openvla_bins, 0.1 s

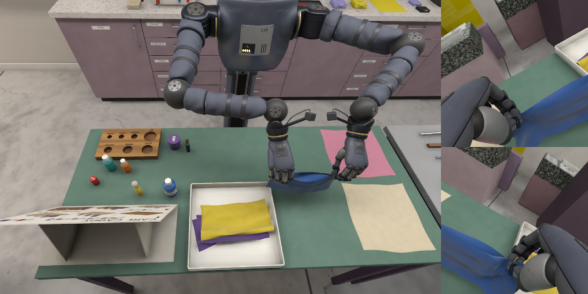R 214 92 781, 16 62 77, 4 77 -63, 0, tips 16 47 121, 19 62 125, 4 60 124, -12 51 119, -28 58 110. L 384 88 789, -21 63 75, -5 -77 64, 0, tips 16 -47 121, 16 -60 125, 4 -55 123, -12 -51 121, -28 -55 109. Base. Camera 826, 3 -59 -80

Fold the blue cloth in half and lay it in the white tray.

120 122 131 128 128 128 0 128 128 128 128 128 128 128 128 128 128 128 128 128 128 128 121 122 131 128 128 128 0 128 128 128 128 128 128 128 128 128 128 127 128 128 128 128 128 128 128
